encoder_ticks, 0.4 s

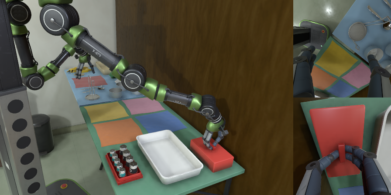R joints 54 47 31 24 -46 139, 505 -758 875, -3 2 -100, -90 44 3, 10, tips 0 -14 144, 12 13 146, -12 13 146. L joints -5 -2 131 -10 -90 -168, 462 202 1026, 0 0 -100, 98 17 0, 126, tips 0 75 145, 12 -74 147, -12 -74 147. Torso joints 698. Base. Camera -408 -1111 1523, 70 60 -40, 66 -75 3
2666,2583,2397,2324,1528,3634,10,0,-14,144,12,13,146,-12,13,146,1987,2020,3544,1937,1024,135,126,0,75,145,12,-74,147,-12,-74,147,698,0,0,2048

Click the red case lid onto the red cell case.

2667,2522,2627,2277,1371,3712,0,0,4,135,12,-3,140,-12,-3,139,1987,2020,3544,1937,1024,135,126,0,75,145,12,-74,147,-12,-74,147,698,0,0,2048
